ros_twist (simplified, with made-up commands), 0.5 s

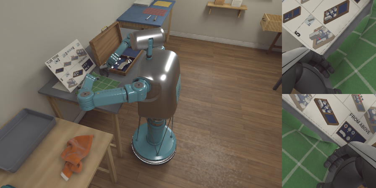R 538 -125 862, 0 0 -100, 99 -17 0, 36, tips 15 22 124, 23 72 125, 6 72 125. L 583 136 860, 0 0 -100, -99 17 0, 36, tips 15 -21 125, 24 -73 125, 7 -72 125. Base. Camera -146 954 1824, 22 -69 -69, -95 -31 1

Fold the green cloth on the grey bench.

right_twist: {linear: {x: 0.000, y: 0.001, z: -0.050}, angular: {x: 0.00, y: 0.00, z: 0.00}}
right_gripper: {position: 0.036}
right_thumb: {thumb_x: 0.000, thumb_y: 0.000, thumb_z: 0.000}
right_index: {index_x: 0.000, index_y: 0.000, index_z: 0.000}
right_middle: {middle_x: 0.000, middle_y: 0.000, middle_z: 0.000}
left_twist: {linear: {x: 0.001, y: 0.001, z: -0.047}, angular: {x: 0.00, y: 0.00, z: 0.00}}
left_gripper: {position: 0.036}
left_thumb: {thumb_x: 0.000, thumb_y: 0.000, thumb_z: 0.000}
left_index: {index_x: 0.000, index_y: 0.000, index_z: 0.000}
left_middle: {middle_x: 0.000, middle_y: 0.000, middle_z: 0.000}
cmd_vel: {linear: {x: 0.000, y: 0.000}, angular: {z: 0.000}}
